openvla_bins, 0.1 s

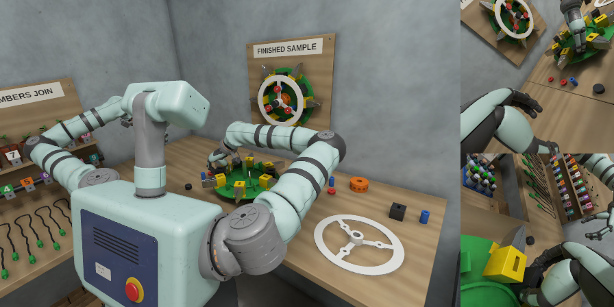R -41 68 925, 16 72 68, -97 -1 25, 28, tips 13 18 104, 19 58 106, 6 59 105. L -306 -39 1010, 11 91 40, -90 26 -35, 49, tips 13 -9 104, 20 -70 105, 5 -70 105. Base. Camera 1363, -11 -91 -41

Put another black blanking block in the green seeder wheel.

128 128 128 128 128 128 44 127 117 132 129 134 130 128 134 130 128 128 128 128 128 128 153 128 128 128 128 128 128 128 128 128 128 128 128
